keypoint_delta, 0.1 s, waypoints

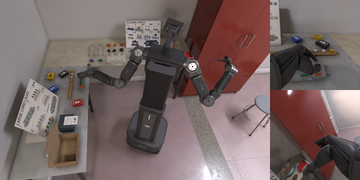R 810 943 1186, -44 32 84, 88 -1 47, 81, tips 13 -10 103, 18 89 104, 3 90 105, -11 90 102, -24 88 86. L -458 1256 1221, -26 74 62, 92 0 39, 8, tips 13 -25 104, 13 -54 105, 6 -37 61, -8 -34 55, -18 -32 49. Base. Camera 1309, 5 77 64, 100 -6 0

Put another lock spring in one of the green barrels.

R500500500 L493487481497500499505500503t500500500i500500500m500500500r500500500l500500500 B500500500
